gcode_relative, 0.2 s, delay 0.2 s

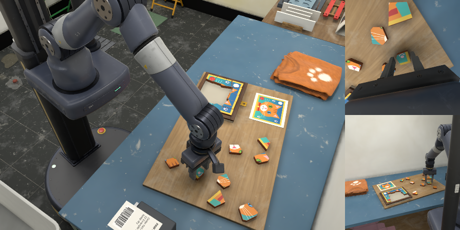R 603 31 38, 1 0 -100, -13 -99 0, 44. Base. Camera 844 -360 798, -44 49 -75, 75 67 0

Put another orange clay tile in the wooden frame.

G91 G1 X0.1 Y0.0 Z-0.5
